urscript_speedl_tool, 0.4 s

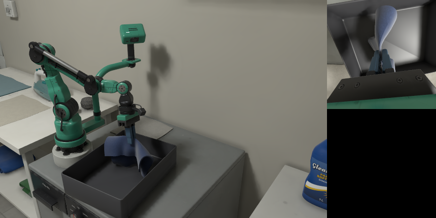R -112 512 853, 10 97 -21, -50 -13 -86, 4. Camera 638, 0 42 91, 100 1 0

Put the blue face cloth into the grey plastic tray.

speedl(in_tool([-0.017, 0.138, 0.092, -0.32, -0.04, 0.10]), a=5)
rq_move(255)
